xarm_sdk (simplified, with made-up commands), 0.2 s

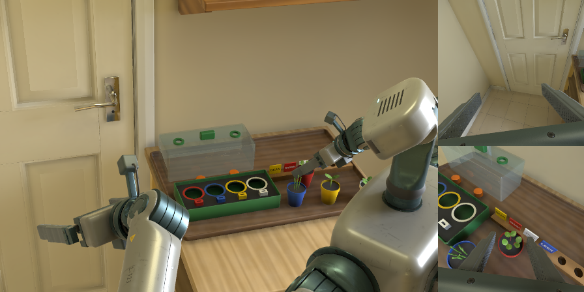R 499 -519 66, 65 -6 -76, -11 -99 -1, 65. L 483 344 442, 82 -18 -54, -25 -97 -6, 128. Base. Camera -250 1006 1248, 47 -69 -56, -81 -59 5
right.set_servo_cartesian([498.5, -518.7, 65.9, -179.6, -40.6, -6.3])
right.set_gripper_position(432)
left.set_servo_cartesian([482.8, 344.2, 441.7, -173.9, -57.4, -19.7])
left.set_gripper_position(850)
base.move(0.0, 0.0, 0.0)

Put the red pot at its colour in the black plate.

right.set_servo_cartesian([498.2, -518.7, 65.6, -180.1, -40.9, -6.0])
right.set_gripper_position(412)
left.set_servo_cartesian([482.9, 344.2, 441.6, -173.9, -57.4, -19.7])
